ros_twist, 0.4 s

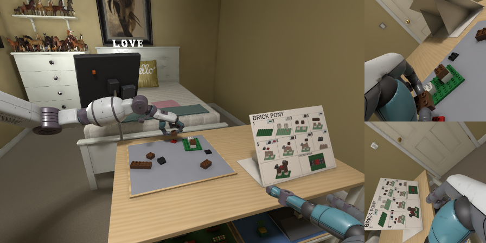R 670 -532 253, 52 82 -24, 76 -57 -31, 119, tips 21 -14 152, 30 130 154, 6 130 155. L 870 143 74, 33 -3 -94, -74 61 -28, 13, tips 24 -34 133, 26 -81 135, 9 -55 79. Base. Camera 303 -574 541, 60 69 -40, 75 -66 0

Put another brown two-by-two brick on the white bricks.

right_twist: {linear: {x: 0.000, y: 0.000, z: 0.000}, angular: {x: 0.00, y: 0.00, z: 0.00}}
right_gripper: {position: 0.119}
right_thumb: {thumb_x: 0.000, thumb_y: 0.000, thumb_z: 0.000}
right_index: {index_x: 0.000, index_y: 0.000, index_z: 0.000}
right_middle: {middle_x: 0.000, middle_y: 0.000, middle_z: 0.000}
left_twist: {linear: {x: 0.163, y: -0.090, z: -0.024}, angular: {x: 0.00, y: 0.70, z: 0.21}}
left_gripper: {position: 0.000}
left_thumb: {thumb_x: 0.000, thumb_y: 0.000, thumb_z: 0.000}
left_index: {index_x: 0.000, index_y: 0.000, index_z: 0.000}
left_middle: {middle_x: 0.000, middle_y: 0.000, middle_z: 0.000}
cmd_vel: {linear: {x: 0.000, y: 0.000}, angular: {z: 0.000}}
